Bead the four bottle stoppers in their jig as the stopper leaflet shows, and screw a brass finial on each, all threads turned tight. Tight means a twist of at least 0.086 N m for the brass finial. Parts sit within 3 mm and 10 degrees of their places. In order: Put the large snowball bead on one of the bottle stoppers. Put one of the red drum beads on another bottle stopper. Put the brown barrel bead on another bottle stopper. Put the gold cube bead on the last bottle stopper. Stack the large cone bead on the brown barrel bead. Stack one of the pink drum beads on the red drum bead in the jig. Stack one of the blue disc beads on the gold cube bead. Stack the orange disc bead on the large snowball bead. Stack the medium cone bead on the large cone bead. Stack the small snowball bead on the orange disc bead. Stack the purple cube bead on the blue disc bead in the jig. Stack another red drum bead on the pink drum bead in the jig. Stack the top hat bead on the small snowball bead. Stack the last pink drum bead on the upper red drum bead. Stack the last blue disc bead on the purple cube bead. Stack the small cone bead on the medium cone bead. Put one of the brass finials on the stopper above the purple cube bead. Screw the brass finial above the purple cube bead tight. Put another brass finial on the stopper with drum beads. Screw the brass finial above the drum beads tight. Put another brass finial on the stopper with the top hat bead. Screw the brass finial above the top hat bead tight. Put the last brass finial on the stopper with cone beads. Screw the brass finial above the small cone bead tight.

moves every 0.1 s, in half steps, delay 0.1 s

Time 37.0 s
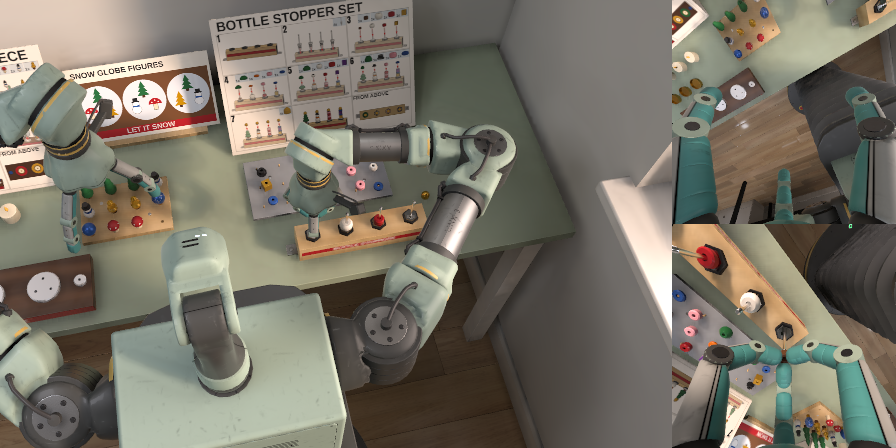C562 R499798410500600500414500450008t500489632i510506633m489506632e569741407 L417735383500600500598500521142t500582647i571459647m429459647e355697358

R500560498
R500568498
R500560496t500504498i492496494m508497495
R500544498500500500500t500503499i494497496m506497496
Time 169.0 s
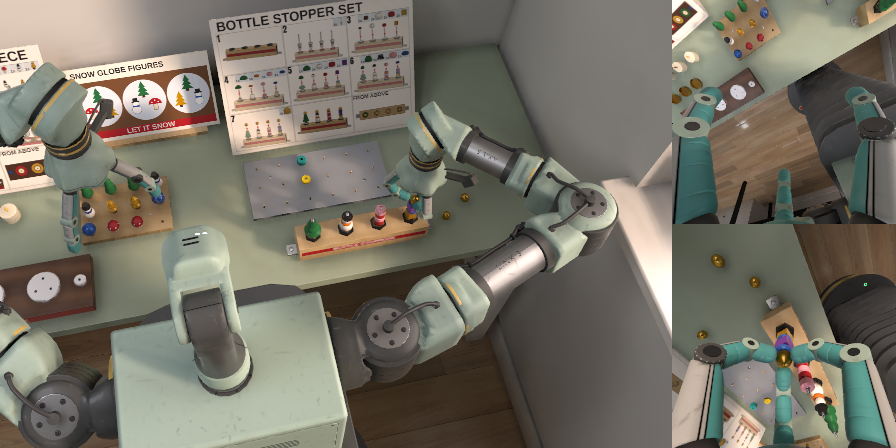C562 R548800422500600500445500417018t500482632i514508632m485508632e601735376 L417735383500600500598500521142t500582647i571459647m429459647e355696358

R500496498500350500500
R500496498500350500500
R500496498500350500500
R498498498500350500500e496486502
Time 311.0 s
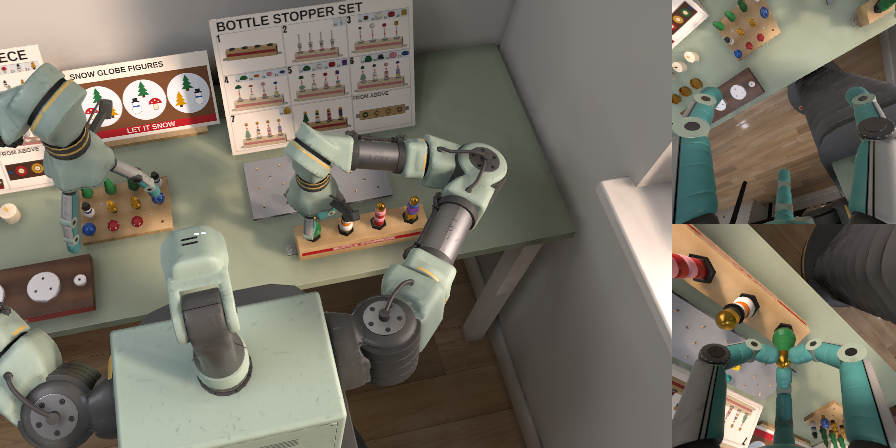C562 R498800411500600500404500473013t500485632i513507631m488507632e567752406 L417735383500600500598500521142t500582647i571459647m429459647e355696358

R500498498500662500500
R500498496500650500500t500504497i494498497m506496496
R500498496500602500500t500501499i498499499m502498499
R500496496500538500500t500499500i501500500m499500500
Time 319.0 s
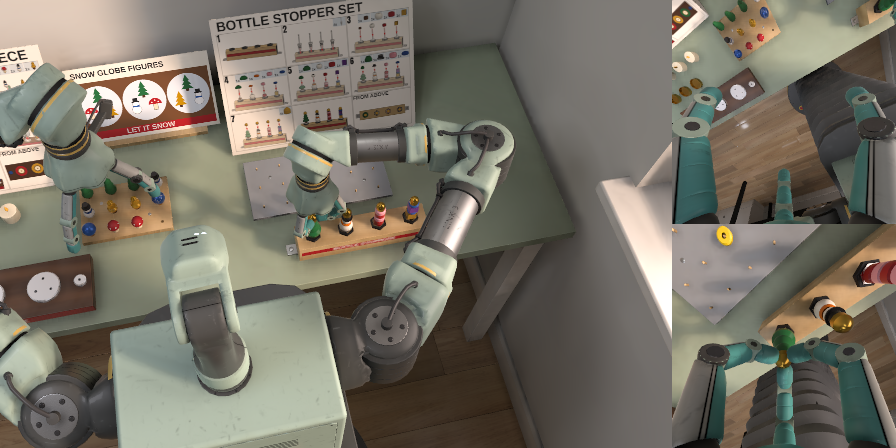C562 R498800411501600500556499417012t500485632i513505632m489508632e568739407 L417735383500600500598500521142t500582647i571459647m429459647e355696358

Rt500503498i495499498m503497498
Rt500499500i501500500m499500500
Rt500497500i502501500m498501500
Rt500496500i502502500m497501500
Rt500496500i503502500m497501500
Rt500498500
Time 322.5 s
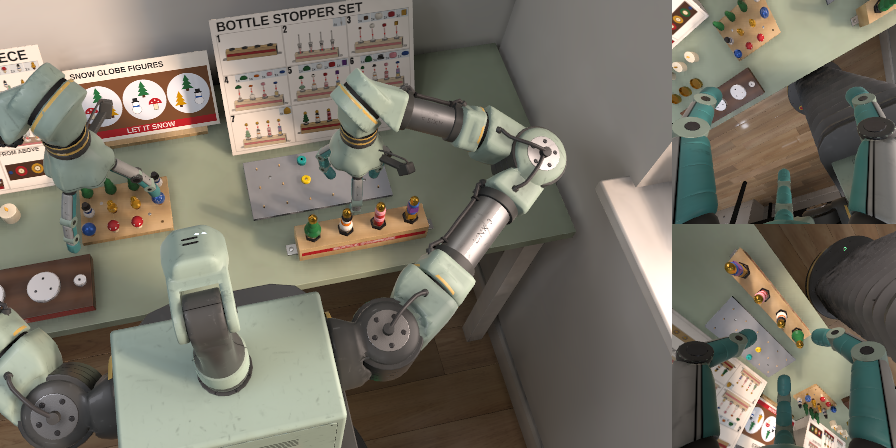C562 R516768412500600500415500447070t500457646i538522646m462522645e582728397 L417735383500600500598500521142t500582647i571459647m429459647e355696358

hold
hold
hold
R498500498
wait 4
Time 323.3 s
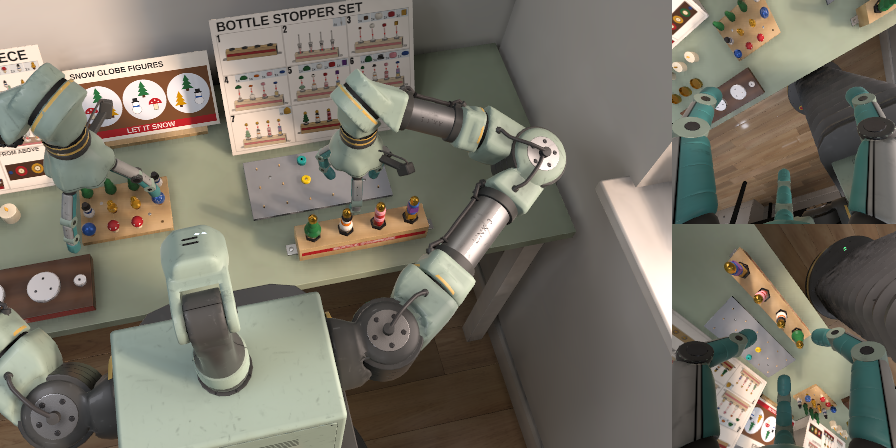C562 R516768412500600500415500447070t500457646i538522646m462522645e582728397 L417735383500600500598500521142t500582647i571459647m429459647e355696358

hold
hold
hold
hold
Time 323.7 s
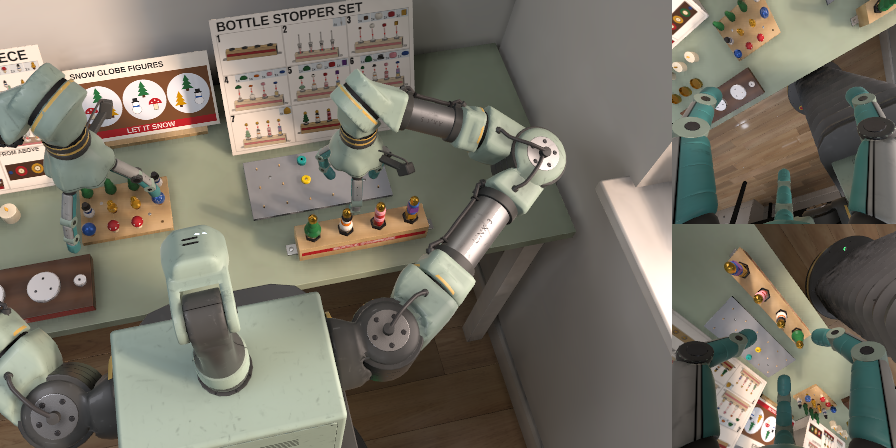C562 R516768412500600500415500447070t500457646i538522646m462522645e582728397 L417735383500600500598500521142t500582647i571459647m429459647e355696358

hold
hold
hold
hold
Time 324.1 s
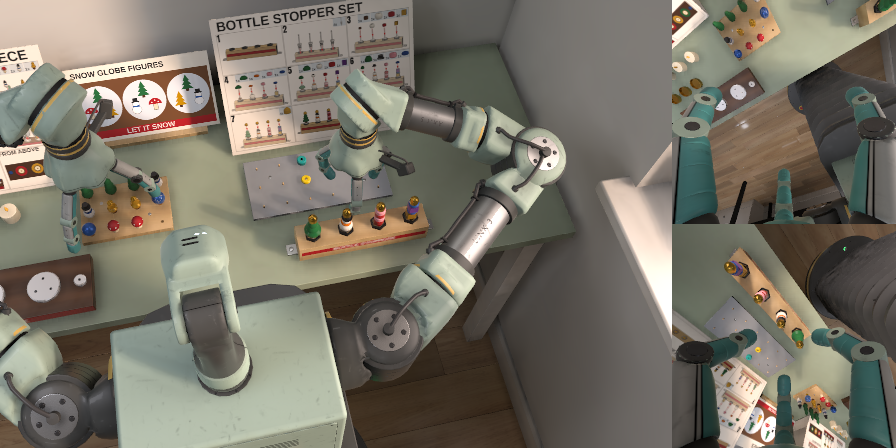C562 R516768412500600500415500447070t500457646i538522646m462522645e582728397 L417735383500600500598500521142t500582647i571459647m429459647e355696358

done
